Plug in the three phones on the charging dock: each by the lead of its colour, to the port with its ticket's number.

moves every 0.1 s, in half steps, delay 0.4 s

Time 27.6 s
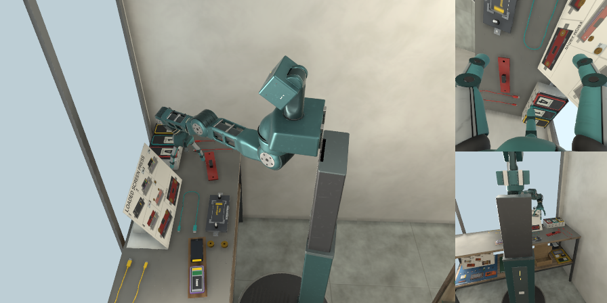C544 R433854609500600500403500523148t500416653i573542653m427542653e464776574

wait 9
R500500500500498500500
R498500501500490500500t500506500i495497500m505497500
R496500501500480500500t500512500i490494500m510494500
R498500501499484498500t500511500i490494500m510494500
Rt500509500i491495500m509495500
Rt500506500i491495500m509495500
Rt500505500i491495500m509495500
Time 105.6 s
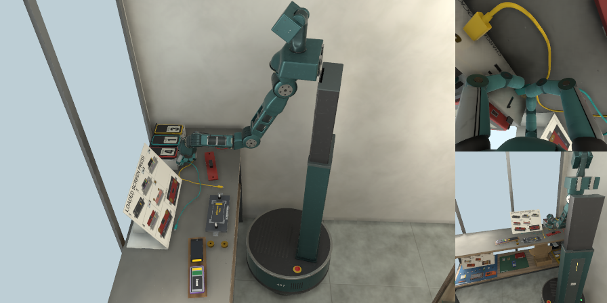C544 R421909654474597502546514413018t500477636i503501630m477514637e510855639

R528466569501482493500i494497500
R531476591501476491500i494497499
R532488606502474488500
R531500608505472485500
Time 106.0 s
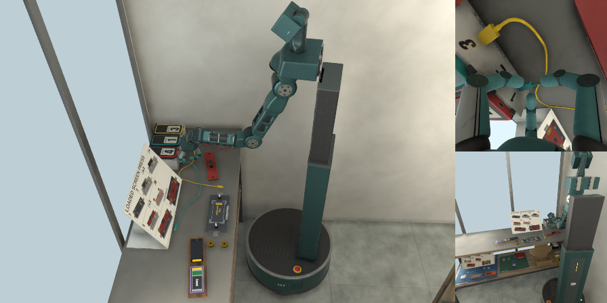C544 R424903657476597501549513414031t500478637i523514637m480511637e512856640

R529512603504472483500
R525520593502474484500
R520522570502480488500
R514516544501486491500
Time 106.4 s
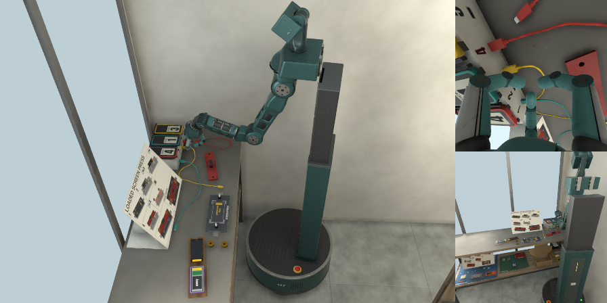C544 R431899677483599499564510424024t500480637i518510637m483510637e515857647

R508508520
R502502506502498499500
R499500498
hold
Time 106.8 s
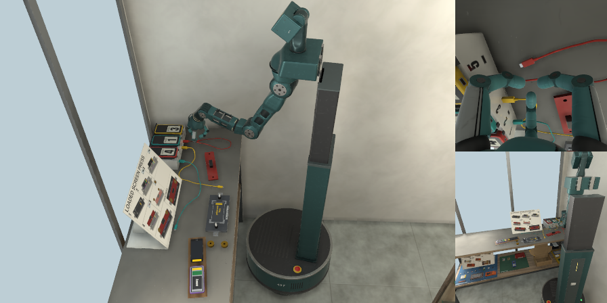C544 R436904694494600498577503436023t500480637i517510636m483510637e513855656

hold
hold
Ri495497502
Ri492495495
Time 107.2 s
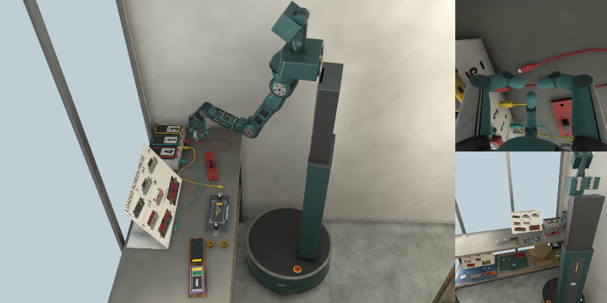C544 R437904696495600498578503437023t500480637i517510636m483510637e513854657

Ri492495494
Ri492495494
Ri492496493
Ri493496493
Ri493496493
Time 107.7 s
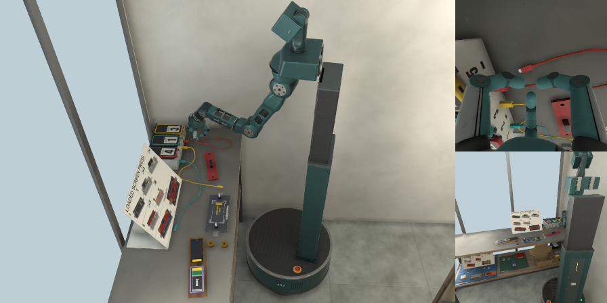C544 R437904696495600498578503437020t500480637i514508637m483510637e513854657

Ri493496492
Ri494496492
Ri494497492
Ri495497492
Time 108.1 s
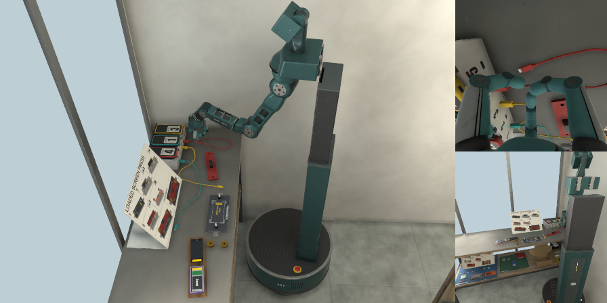C544 R437904696495600498578503437013t500480637i504502628m483510637e513854657

Ri495497493
R501502502i495497494
R503510507i495497495
R507520512i495497495
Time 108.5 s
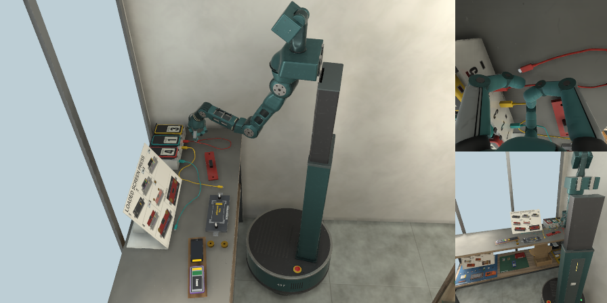C544 R437904696495600498578503437012t500480637i497498619m483510637e513854657

R509530518i496497495
R509538518i496498495
R507538512i496498495
R502532506i496498495
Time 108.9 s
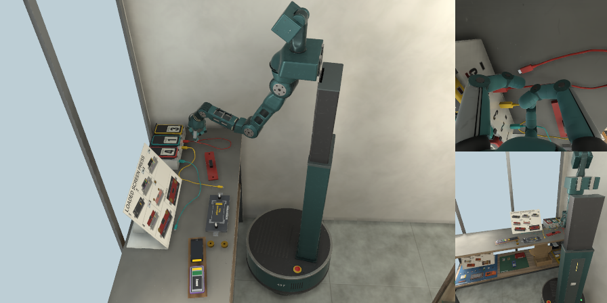C544 R437905696495600498578503437017t500480637i491495611m483510637e513854657

R500520500i496498495
R500510500i497498495
R502506499
R502504499
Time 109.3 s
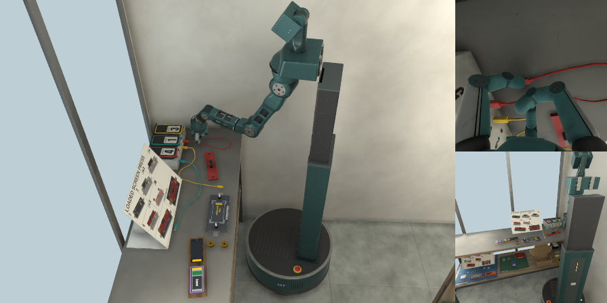C544 R439912700495600498578503437021t500480637i486492605m483510637e514854658

hold
R502504499499498498500
hold
hold
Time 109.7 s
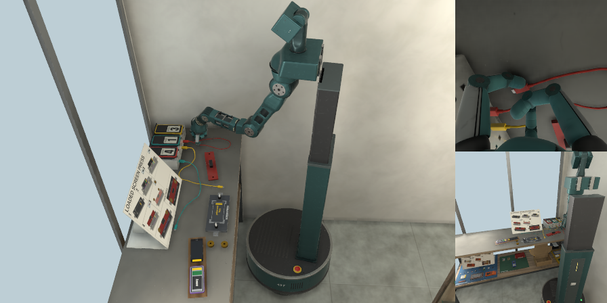C544 R439915700494600498578503437024t500480636i482490600m483510636e514854659

R500504500500496500500t500504500i510506527m502499500
R500504500500492500500t500507500i518511537m504498500
R498504501
R498504501t500505500m504498500
Rt500505500m500500501
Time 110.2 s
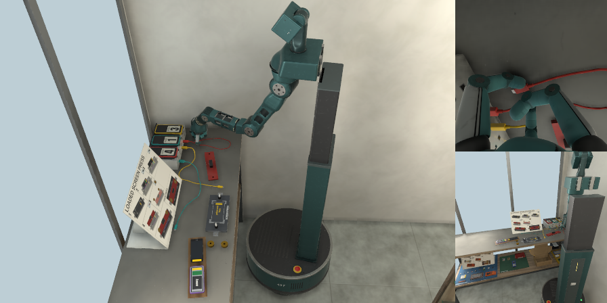C544 R439915700495600498578503438024t500480636i482490599m483510636e513854659

R497506499t500504498i502501504m505497497
Rt500508494i497498498m511494492
R497508499t500512491i493496494m516491487
Rm516491488
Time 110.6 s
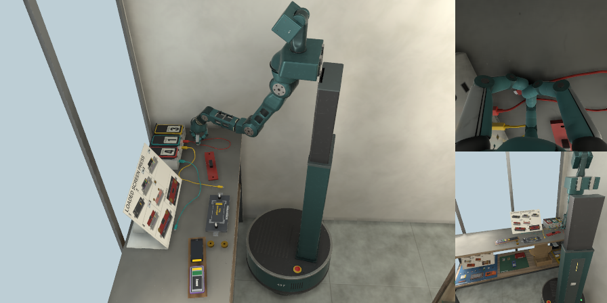C544 R438915700495600498580503440008t500486636i494496630m486508637e513854659

Rt500511493i496498497m514492489
Ri499499500
hold
hold
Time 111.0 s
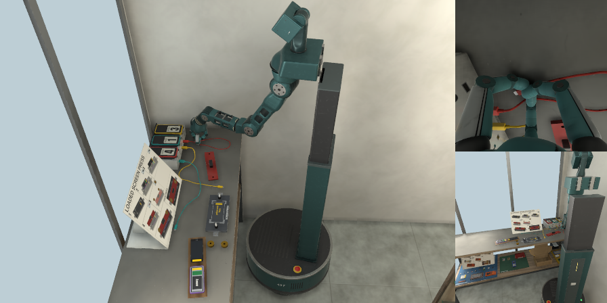C544 R438915700495600498580503441008t500487636i493496629m486508637e513854659

R499502498
R499494498
R501484497
R500468500500504500500
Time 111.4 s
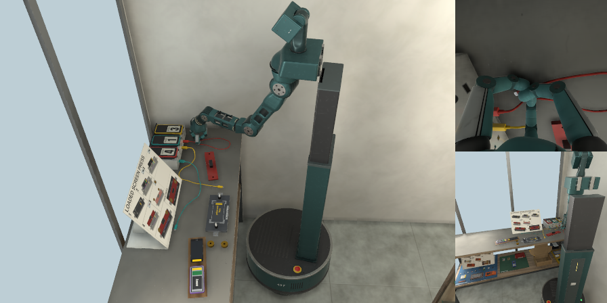C544 R438915700495600498580503441009t500489635i488493625m488507635e513854659

R502460499500508500500
R500470500
hold
hold
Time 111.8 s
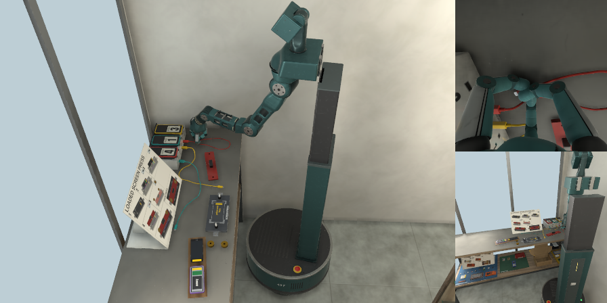C544 R438914700495600498580503441009t500489636i488493626m488507635e513854659

hold
hold
hold
R502500499
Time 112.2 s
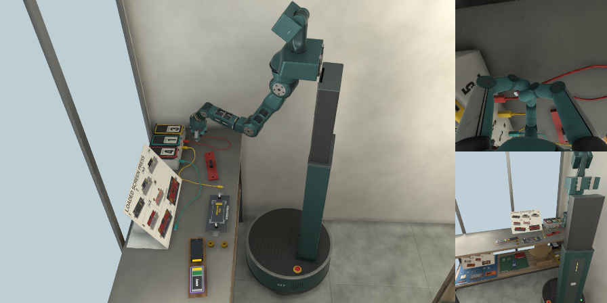C544 R438908700494600498578503438009t500489636i488493626m488507635e513854659

R500498496
R497492488502502499500
R493484477503506501500
R487478462503508501500
R483472447503510501500
